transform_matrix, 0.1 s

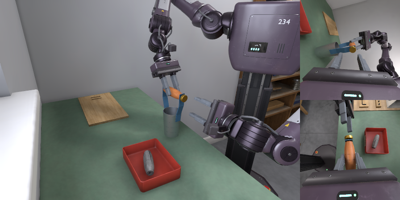R 353 -308 986, 30 46 -84, 84 -54 1, 33. L 419 -199 969, -52 -85 1, -25 16 96, 47. Base. Camera 1036 -80 1268, -82 -40 -41, -43 90 -1
right matrix: 0.444 0.844 0.301 0.353 0.707 -0.537 0.460 -0.308 0.550 0.009 -0.835 0.986; gripper: 0.033
left matrix: 0.816 -0.246 -0.523 0.419 -0.498 0.158 -0.852 -0.199 0.292 0.956 0.006 0.969; gripper: 0.047
base: 0.000 0.000 0.000

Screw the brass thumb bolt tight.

right matrix: 0.487 0.809 0.328 0.352 0.678 -0.587 0.441 -0.318 0.550 0.008 -0.835 1.000; gripper: 0.000
left matrix: 0.816 -0.245 -0.524 0.431 -0.499 0.159 -0.852 -0.179 0.292 0.957 0.007 0.968
